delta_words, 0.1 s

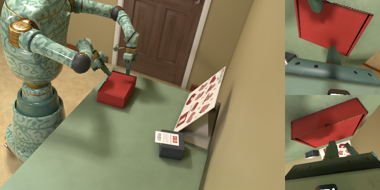R -52 940 1434, 70 71 -8, 24 -14 96, 0. L 56 940 1469, 2 96 -27, 23 26 94, 0. Base. Camera 1830, 9 59 80, 99 -15 0

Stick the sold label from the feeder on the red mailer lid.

R right 0 L right 0 B519497517
